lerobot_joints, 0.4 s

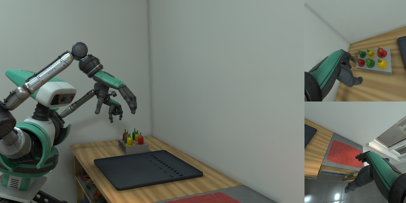R joints 22 119 34 92 115 -89 17, 458 -382 392, 0 0 -100, 100 0 0, 96, tips 15 -12 123, 21 106 124, 4 106 125, -13 107 122, -28 104 102. L joints 139 108 -88 122 63 -102 52, 389 538 194, 4 4 -100, -64 -77 -5, 37, tips 15 -11 124, 16 -83 125, 6 -44 74, -10 -40 66, -21 -39 59. Torso joints 130. Base. Camera 551 -1578 579, 3 99 -13, 100 -3 -3
{"right_j1.pos": 22.1, "right_j2.pos": 119.1, "right_j3.pos": 34.1, "right_j4.pos": 91.6, "right_j5.pos": 114.5, "right_j6.pos": -88.6, "right_j7.pos": 17.2, "right_grip.pos": 100, "right_thumb_x.pos": 14.9, "right_thumb_y.pos": -12.0, "right_thumb_z.pos": 123.1, "right_index_x.pos": 21.1, "right_index_y.pos": 105.6, "right_index_z.pos": 124.2, "right_middle_x.pos": 4.0, "right_middle_y.pos": 106.3, "right_middle_z.pos": 125.3, "right_ring_x.pos": -12.5, "right_ring_y.pos": 106.7, "right_ring_z.pos": 121.6, "right_little_x.pos": -28.2, "right_little_y.pos": 104.4, "right_little_z.pos": 102.2, "left_j1.pos": 139.1, "left_j2.pos": 108.4, "left_j3.pos": -87.8, "left_j4.pos": 121.8, "left_j5.pos": 62.8, "left_j6.pos": -101.9, "left_j7.pos": 51.7, "left_grip.pos": 39, "left_thumb_x.pos": 15.2, "left_thumb_y.pos": -10.9, "left_thumb_z.pos": 124.3, "left_index_x.pos": 15.6, "left_index_y.pos": -82.5, "left_index_z.pos": 125.4, "left_middle_x.pos": 6.1, "left_middle_y.pos": -44.0, "left_middle_z.pos": 73.8, "left_ring_x.pos": -9.9, "left_ring_y.pos": -40.0, "left_ring_z.pos": 65.7, "left_little_x.pos": -21.4, "left_little_y.pos": -39.4, "left_little_z.pos": 59.3, "t1.pos": 129.6, "forward.pos": 0.0, "left.pos": 0.0, "turn_left.pos": 0.0}

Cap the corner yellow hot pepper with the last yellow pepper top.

{"right_j1.pos": 22.1, "right_j2.pos": 119.1, "right_j3.pos": 34.1, "right_j4.pos": 91.5, "right_j5.pos": 114.5, "right_j6.pos": -88.6, "right_j7.pos": 17.2, "right_grip.pos": 100, "right_thumb_x.pos": 14.9, "right_thumb_y.pos": -12.0, "right_thumb_z.pos": 123.1, "right_index_x.pos": 21.1, "right_index_y.pos": 105.6, "right_index_z.pos": 124.3, "right_middle_x.pos": 3.9, "right_middle_y.pos": 106.3, "right_middle_z.pos": 125.3, "right_ring_x.pos": -12.6, "right_ring_y.pos": 106.7, "right_ring_z.pos": 121.6, "right_little_x.pos": -28.2, "right_little_y.pos": 104.3, "right_little_z.pos": 102.2, "left_j1.pos": 140.6, "left_j2.pos": 113.8, "left_j3.pos": -83.6, "left_j4.pos": 122.6, "left_j5.pos": 64.2, "left_j6.pos": -104.5, "left_j7.pos": 45.0, "left_grip.pos": 40, "left_thumb_x.pos": 15.3, "left_thumb_y.pos": -10.4, "left_thumb_z.pos": 124.3, "left_index_x.pos": 15.6, "left_index_y.pos": -82.9, "left_index_z.pos": 125.4, "left_middle_x.pos": 6.1, "left_middle_y.pos": -44.1, "left_middle_z.pos": 73.1, "left_ring_x.pos": -9.9, "left_ring_y.pos": -40.0, "left_ring_z.pos": 65.7, "left_little_x.pos": -21.1, "left_little_y.pos": -39.3, "left_little_z.pos": 59.1, "t1.pos": 129.3, "forward.pos": 0.0, "left.pos": 0.0, "turn_left.pos": 0.0}
